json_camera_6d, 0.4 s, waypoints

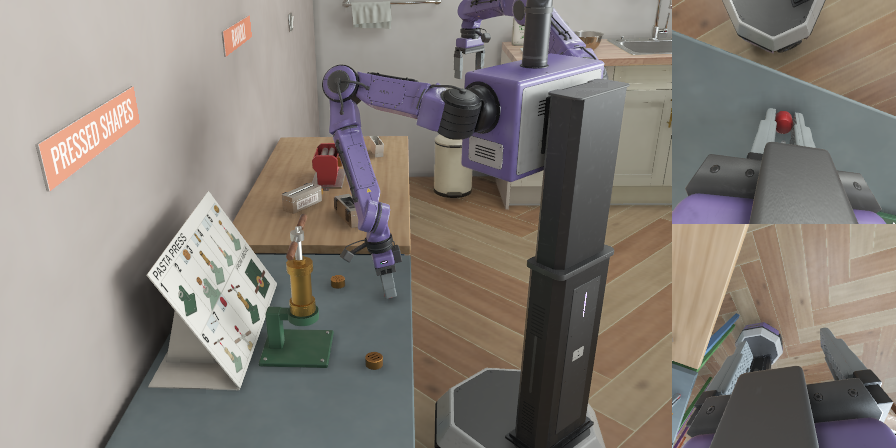R 469 -534 2309, 4 91 42, 80 -28 53, 94. L 136 167 1666, 21 88 42, 8 41 -91, 23. Base. Camera 873, -4 -91 -42
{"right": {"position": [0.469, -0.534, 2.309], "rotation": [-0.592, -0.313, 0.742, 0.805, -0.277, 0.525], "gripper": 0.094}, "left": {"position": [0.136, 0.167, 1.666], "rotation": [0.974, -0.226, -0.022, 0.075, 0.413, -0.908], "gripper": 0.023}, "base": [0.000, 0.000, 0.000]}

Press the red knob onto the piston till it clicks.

{"right": {"position": [0.469, -0.534, 2.309], "rotation": [-0.593, -0.314, 0.742, 0.804, -0.277, 0.526], "gripper": 0.094}, "left": {"position": [0.116, 0.110, 1.620], "rotation": [0.975, -0.159, -0.157, -0.077, 0.420, -0.904], "gripper": 0.014}, "base": [0.000, 0.000, 0.000]}
